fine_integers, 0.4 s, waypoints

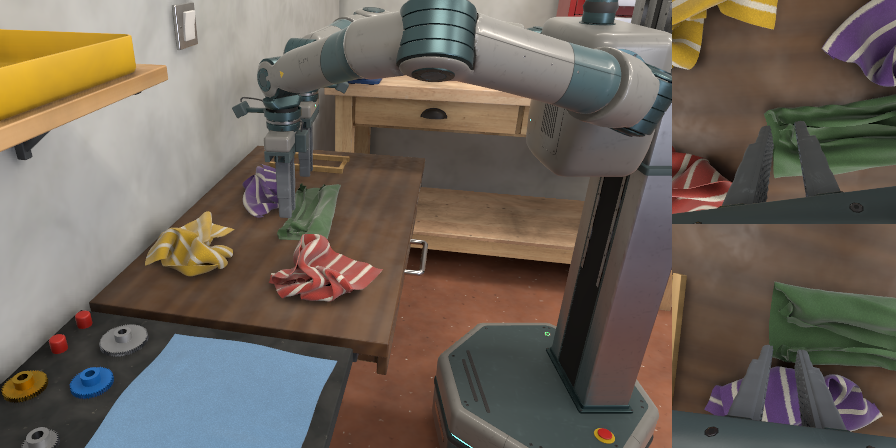R 655 -41 872, 0 0 -100, 12 99 0, 26. L 684 178 871, -1 0 -100, -13 -99 0, 26. Base. Camera 594 1178 1333, -1 -89 -45, -100 1 1
65541,-4067,87163,-1946,-31308,16,2622,68407,17835,87073,-31325,2068,128,2592,0,0,0

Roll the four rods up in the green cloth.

65690,-3981,86959,-1954,-31332,14,2622,68575,17878,86892,-31354,2069,123,2592,1,0,1
